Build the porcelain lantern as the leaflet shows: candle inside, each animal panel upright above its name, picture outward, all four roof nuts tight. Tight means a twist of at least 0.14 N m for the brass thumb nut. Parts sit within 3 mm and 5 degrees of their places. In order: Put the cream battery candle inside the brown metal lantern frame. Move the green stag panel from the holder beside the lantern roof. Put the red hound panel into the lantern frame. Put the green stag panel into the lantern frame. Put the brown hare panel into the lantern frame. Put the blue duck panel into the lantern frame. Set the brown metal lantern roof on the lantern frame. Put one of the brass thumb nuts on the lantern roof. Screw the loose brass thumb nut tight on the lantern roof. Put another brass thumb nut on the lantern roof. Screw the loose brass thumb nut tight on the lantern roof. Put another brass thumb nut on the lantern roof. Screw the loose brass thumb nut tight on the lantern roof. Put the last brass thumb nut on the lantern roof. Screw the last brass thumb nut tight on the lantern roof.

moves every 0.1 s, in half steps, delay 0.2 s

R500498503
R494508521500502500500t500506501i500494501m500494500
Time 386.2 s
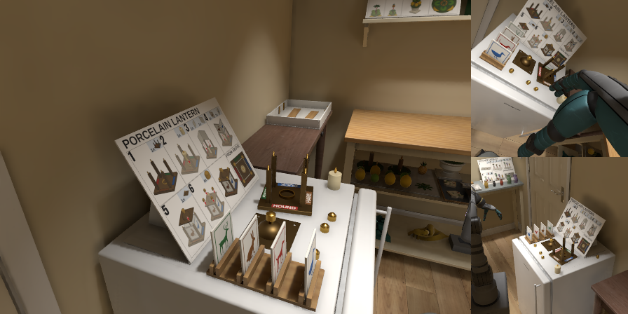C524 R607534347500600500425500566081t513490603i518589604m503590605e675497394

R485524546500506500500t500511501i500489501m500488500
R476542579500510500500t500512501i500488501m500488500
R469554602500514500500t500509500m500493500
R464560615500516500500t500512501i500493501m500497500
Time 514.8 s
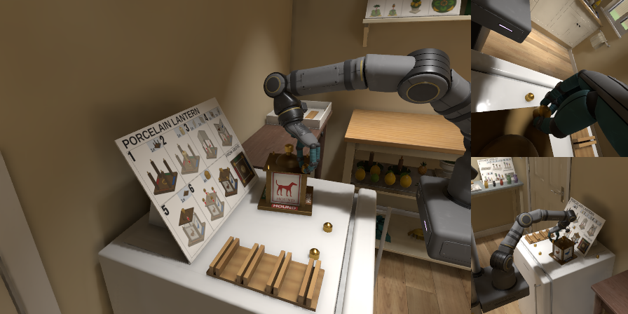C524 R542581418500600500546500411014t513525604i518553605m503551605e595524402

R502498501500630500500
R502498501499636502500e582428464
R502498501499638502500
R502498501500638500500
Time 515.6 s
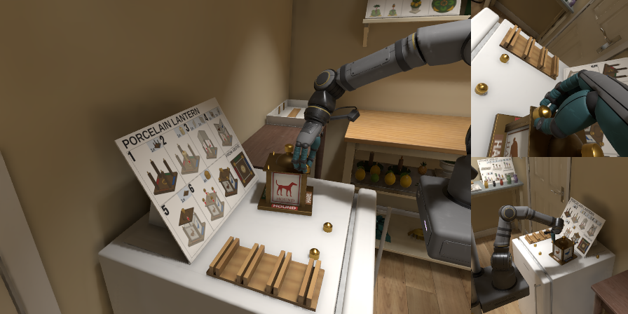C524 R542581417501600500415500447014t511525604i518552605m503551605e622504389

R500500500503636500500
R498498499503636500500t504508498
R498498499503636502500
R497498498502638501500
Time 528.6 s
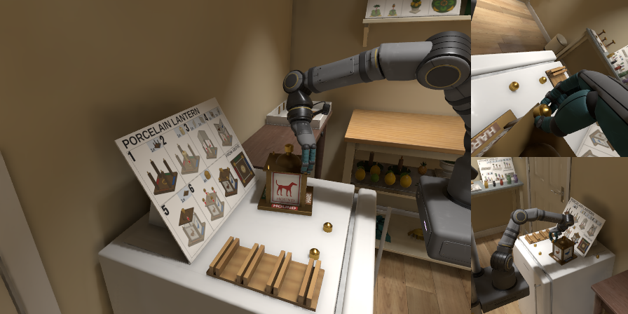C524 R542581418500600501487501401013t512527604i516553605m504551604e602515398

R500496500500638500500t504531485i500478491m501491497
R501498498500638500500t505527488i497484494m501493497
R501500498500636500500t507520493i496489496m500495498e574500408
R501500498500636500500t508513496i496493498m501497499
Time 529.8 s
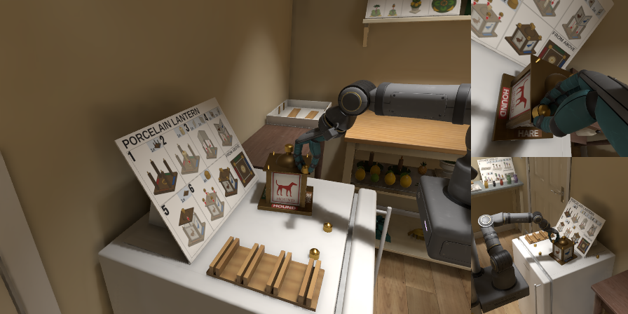C524 R542581417500600498451501587014t513526604i517554606m503551605e621537352

R498500503504638498500t503518494m500495498e410502567
R498500503502634497500t504519493i500486495m500494498e405500584
R499498504502618497500e415498587
R499498504500592497500e435498577
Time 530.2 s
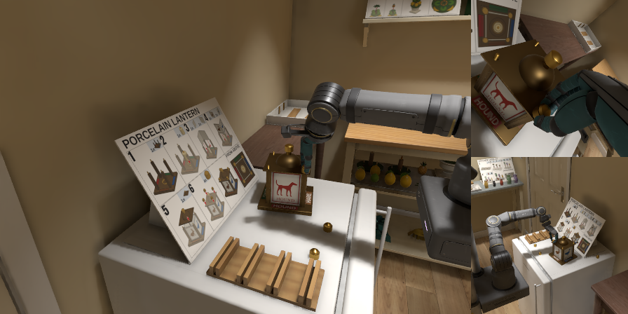C524 R542581417499600499529501596013t513527604i517554605m503551605e607538362

R499498504500556497500t504517494i499487495m501495498
R499498504498528499500t504516495i499488496
Ri500489496m500496498
Rt503515495
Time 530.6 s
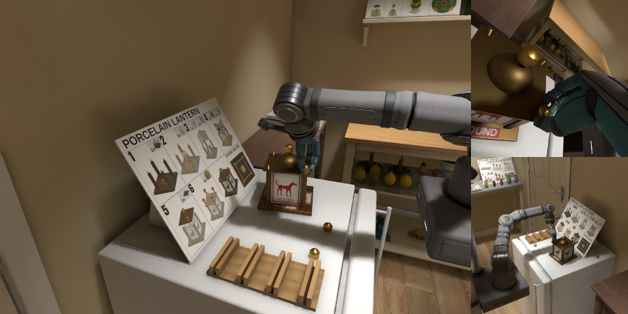C524 R542581417500600500572500570013t513526604i517553605m503550605e599538371

Ri500490497m500497499
R500498503501498498500t502511497i499493498
R500498503501496498500t501504499i499497499m500499500
R499498504501490498500t500499500i500501500m500501500
R499496504500476497500t500499500
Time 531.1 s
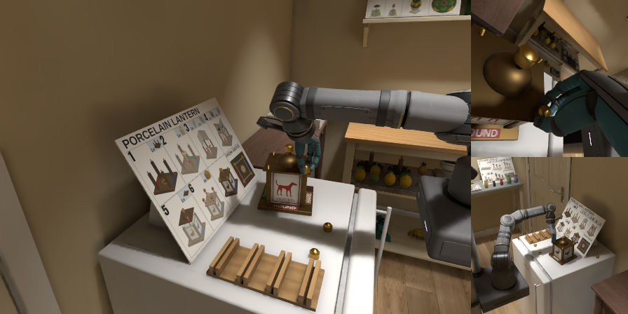C524 R542581417499600500573501568014t512526604i518554605m503551605e599538371

R500494503498460499500t500499500i500502500m500502500
R502492501500428500500t501498500i500502500m500502500e554466458
R502494501500400500500t501495500i500505500m500507500
R502494501500378500500t501495500i500504500
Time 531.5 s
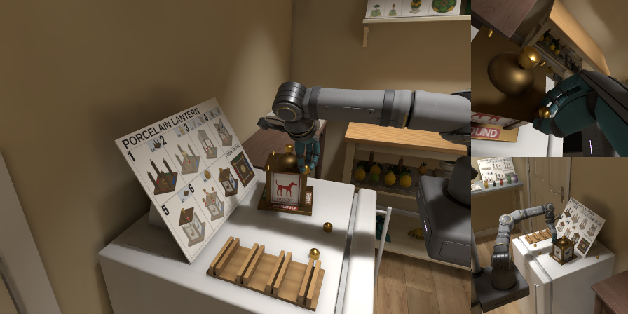C524 R542581418500600500565500576018t512524605i518555605m503553605e601537369

R502496501500370500500t500497500i500502500
R502496501502368501500
R502498501502370501500
R502500501502370501500
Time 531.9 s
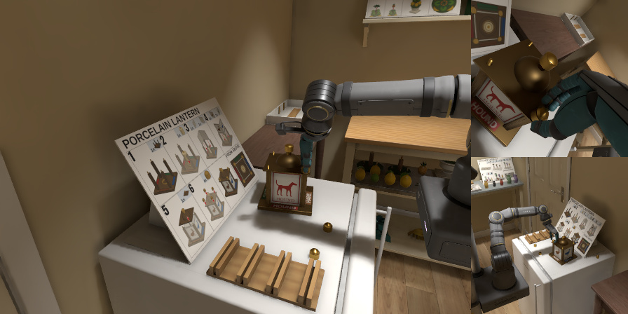C524 R542580418500600499499501600028t513519605i518560605m503559605e619524362

R502500501503370500500
R502500501502368501500
R502504501500372500500
R499502502499386502500
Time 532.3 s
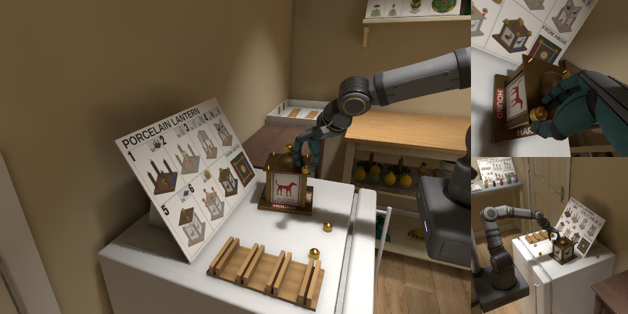C524 R542580418501600500430501572028t513519605i518559605m503559605e632505377

R499498504500400500500
R498492503499412502500
R500492503500410500500
R499496502499404502500e457510498
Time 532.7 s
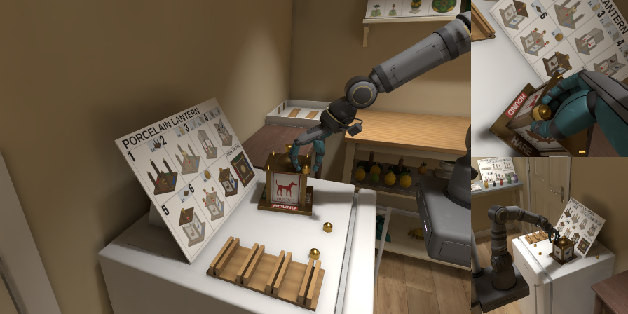C524 R543581417501600500402501520028t513519605i518559605m503559605e636497400

R497498500499394502500
R494498501496384502500e402534467
R496498502497376500500e382552467
R498500503497370500500e372570471
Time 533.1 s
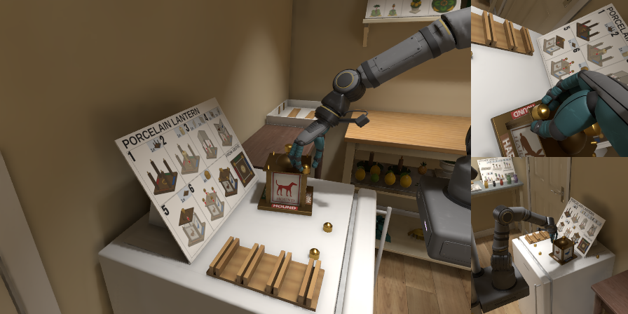C524 R543580418501600501406502467028t513519605i518559605m503559605e631498403

R499502502497368500500e374582481
R502504501498368499500
R502506501500368497500
R503506502500368497500
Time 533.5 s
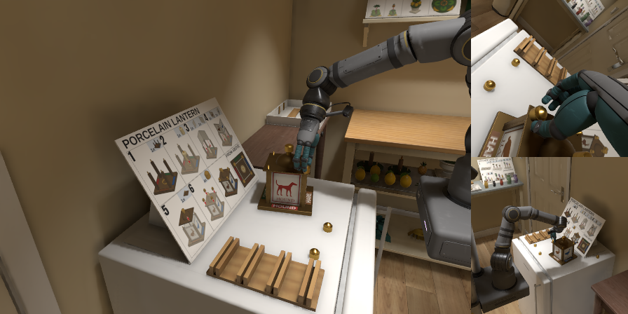C524 R542580418499600501460501408028t513519605i518559605m503559605e607511398

R500506503500378497500
R500506503498404499500
R502506501498436499500
R502504501498466499500
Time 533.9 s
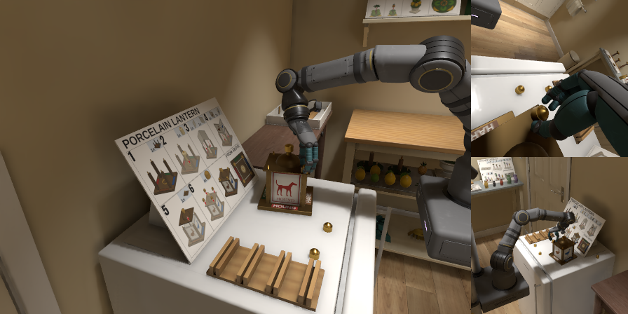C524 R542580418499600501533501406028t513519605i518559605m503559605e596522402

R502502501
hold
hold
hold
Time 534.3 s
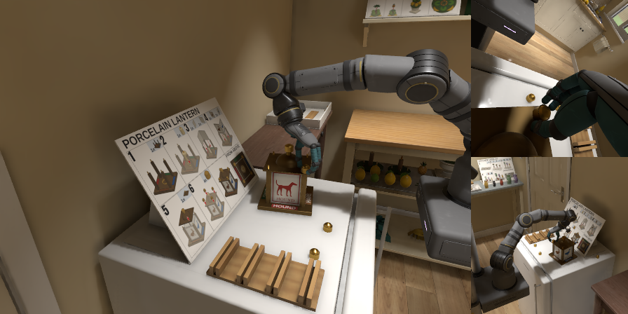C524 R542581418500600500552500415028t513519605i518559605m503559605e594525402

hold
R502500501500504500500t500506500i500495500m501495500
R502500501500506500500t500507500
R502498501500508500500i500494500m500495500
R500498500500512500500t500504499i500497499m500499499
R500498500500522500500t501516495i499490497m500495498
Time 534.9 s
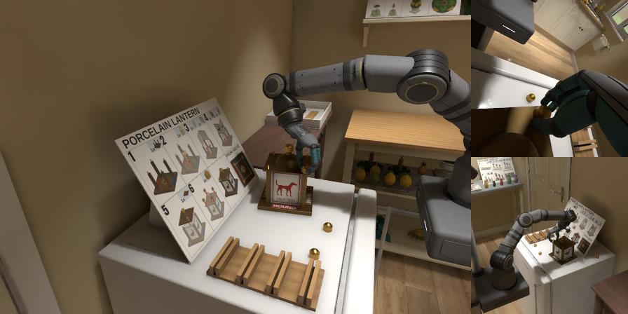C524 R542581418500600500550500413018t513524605i518555606m504555605e594525402

R500500500502540501500t503527489i499484494m500492497
R502498501502572501500t504531485i499481492m500491496
R500498500502606501500t504533482i499479490m500491495
R500498500499630502500t505534481i498478489m501490495
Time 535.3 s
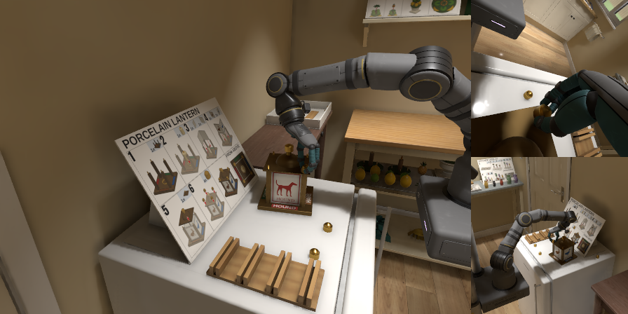C524 R542582418500600501531501405013t513527604i519552605m503552604e596522401

R500498500499638502500
R498496499499640502500t504532483
R498496499500640500500t502530485i500480491m501492497
R498496499500642500500t502527487i499483493m500493497
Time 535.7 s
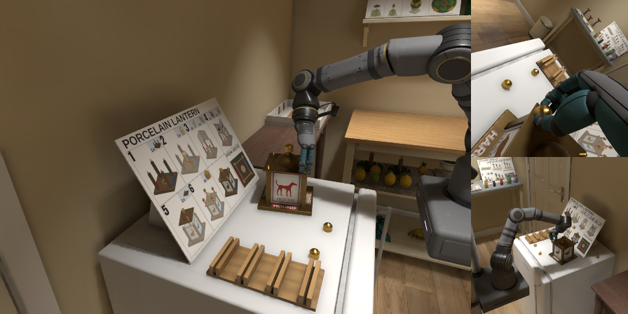C524 R542582418500600501466501406012t514527604i517552605m503552604e604514397

R500498500500642500500t502525489i498485494
R500500500500642500500t503521491i497488495m500494497
R499500502500640500500t504519492i499488496m501495498e556530385
R498498503502640501500t504518493i499489496
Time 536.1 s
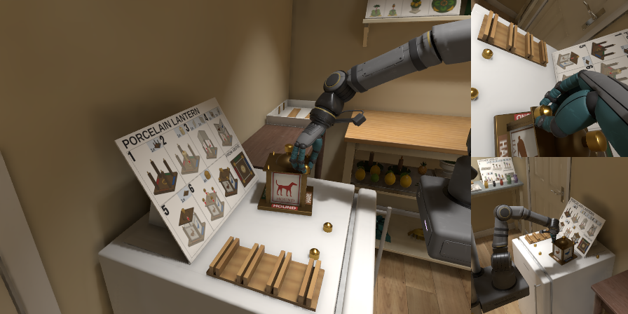C524 R543582417501600501408501460013t511527604i518552605m503553604e620505388

R498496503502640501500t505521491i498486494m501493497
R498496503503640502500t505525489i498483493m501491497
R498498503502640501500t505527487i498481492m501491496
R499498502502642501500t505529486i498480491m501490496e458630436
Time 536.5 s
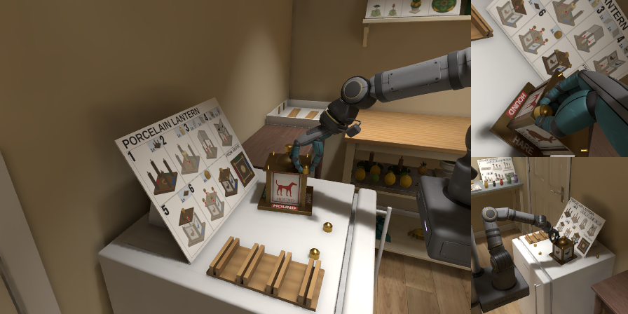C524 R542582417502600499413502549013t512528603i518553605m503553604e627520360

R499500504502642501500e448574486
R502498504502642501500e436528522
R504498505503642500500t503529485i504478491e424508545
R505498504500642500500e409506565
